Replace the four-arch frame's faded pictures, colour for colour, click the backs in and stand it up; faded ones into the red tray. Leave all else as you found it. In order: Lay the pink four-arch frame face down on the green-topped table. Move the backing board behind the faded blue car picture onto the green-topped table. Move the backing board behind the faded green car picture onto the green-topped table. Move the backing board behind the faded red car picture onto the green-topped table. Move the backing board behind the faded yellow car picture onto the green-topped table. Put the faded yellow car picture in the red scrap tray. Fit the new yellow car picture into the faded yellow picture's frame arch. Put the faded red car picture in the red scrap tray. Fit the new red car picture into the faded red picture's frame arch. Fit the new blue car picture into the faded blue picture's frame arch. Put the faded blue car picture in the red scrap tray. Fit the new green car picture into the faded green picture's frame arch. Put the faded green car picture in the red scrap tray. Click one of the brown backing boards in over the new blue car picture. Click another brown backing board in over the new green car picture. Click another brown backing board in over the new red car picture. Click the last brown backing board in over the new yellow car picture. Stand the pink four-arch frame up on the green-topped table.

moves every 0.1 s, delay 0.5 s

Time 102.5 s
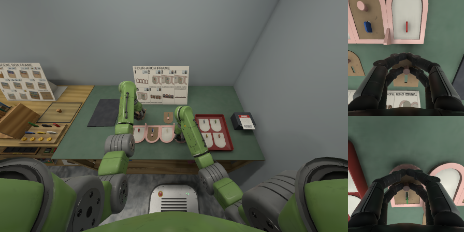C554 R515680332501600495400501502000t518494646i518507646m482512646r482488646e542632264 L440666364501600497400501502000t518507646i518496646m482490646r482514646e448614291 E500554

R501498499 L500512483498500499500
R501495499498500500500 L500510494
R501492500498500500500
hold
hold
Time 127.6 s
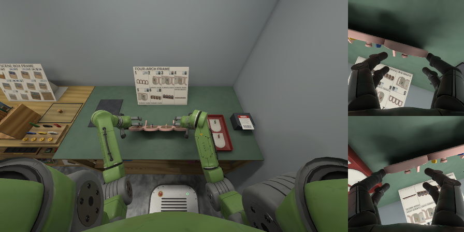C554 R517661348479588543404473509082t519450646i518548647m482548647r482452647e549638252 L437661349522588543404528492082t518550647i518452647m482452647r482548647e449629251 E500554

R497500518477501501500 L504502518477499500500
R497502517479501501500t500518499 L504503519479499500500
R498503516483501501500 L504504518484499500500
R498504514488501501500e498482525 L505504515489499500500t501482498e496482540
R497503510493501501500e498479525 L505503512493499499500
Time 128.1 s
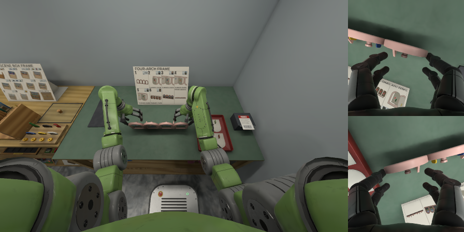C554 R517660356479598503404479520082t518451646i518548647m482548647r482452647e544625278 L437660356522597503404522481081t519549647i518452647m482452647r482548647e443614277 E500554

R497503507495501501500t501517499 L505503508496499499500t501482498
R497502505 L505502506
R497502503 L505503504
hold
hold
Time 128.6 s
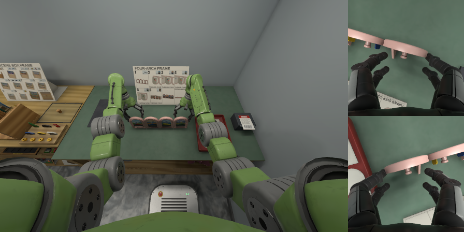C555 R517661363479594474404485525080t518452646i518548647m482548647r482452647e542608301 L436661363521594473404515476080t518549647i518452647m482452647r482548647e439597302 E500554

R497501497 L506500499
hold
Rt500514500i500502500m500502500r500497500 L505500499t500484499i500498500m500498500r500502500
R501500497t500510501i500505500m500505500r500495500 L500500499t500488500i500495500m500495500r500505500
R506500496t500509501r500495500 L496499499t500489500
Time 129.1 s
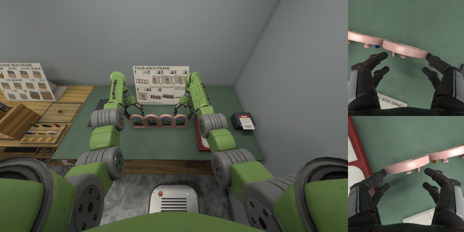C554 R518663367479593471404486525080t519452646i518548647m482548647r482452647e542602308 L436663367521593471404514476080t518548646i518452647m482452647r482548647e439595309 E500554

R510499497t500507501 L492498499
R511497497t500503500 L491497499t500494501
R508493498502502501500t500498500 L494492498502498500500t500499501
R505487498504502500500t500491500 L497486498504498501500t500509501
R504476498508503500500t500489500 L497475498508497501500t500512500
R506466497512503499500t500491499 L495466497511497501500t500511499
R512461493515501497500e502502489 L489461492515499502500e500507470
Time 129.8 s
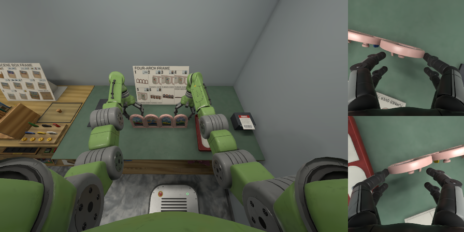C554 R520663366478593471404486526078t519458647i518552647m482552647r482448647e543603307 L434663367522593471404515475078t518542647i518448647m482448647r482552647e437595310 E500554

R520463487518498495500 L482463487518502505500
R532476477521493491500 L470477477521507509500t500501500
R541491469521488487500 L460491470521512512500
R541499469518486486500e508514445 L460499469518514513500
R535501474514488488500e507509450 L466500474514512512500
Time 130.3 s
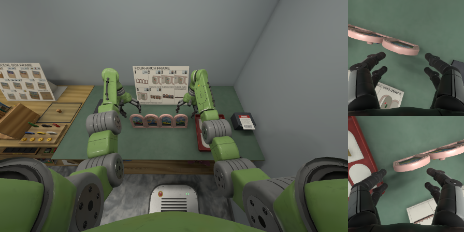C555 R522654366477596482406483528088t519449647i518553647m482552647r482447647e545605300 L431654367522596482405517473086t518550647i518448647m482448647r482553647e437594303 E500554

R525501483510491491500e505508466 L476501482510508508500e500517485
R516502490506495494500 L485502489506505505500
R508500496 L493499496503503503500
R503501498500499498500
hold
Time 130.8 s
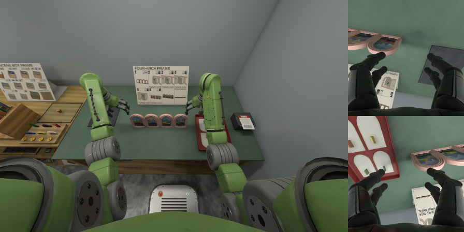C554 R538644357493599515401491510089t519447646i518553647m482553647r482447647e548614278 L415644358507599515401508492089t518553647i518448647m482448647r482553647e437609281 E500554

L501500498
hold
hold
hold
hold
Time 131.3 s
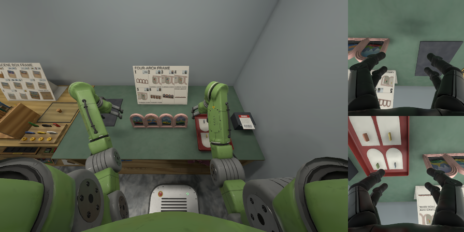C554 R546643352500597525400500501089t519447646i518553647m482553647r482447647e550616267 L408643353500597525400500501089t518553647i518448647m482448647r482553647e437615274 E500554

hold
hold
hold
hold
hold
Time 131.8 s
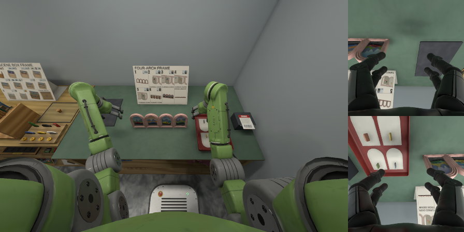C554 R546643352501597524400500500089t519447646i518553647m482553647r482447647e550616267 L408643353500597524400500501089t518553647i518448647m482448647r482553647e437615274 E500554

hold
hold
hold
hold
hold
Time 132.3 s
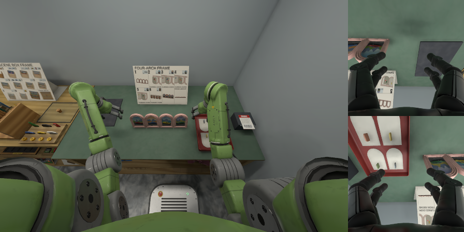C554 R546643352501597524400500500089t519447646i518553647m482553647r482447647e550616267 L408644353500597524400500501089t518553647i518448647m482448647r482553647e437615274 E500554

done
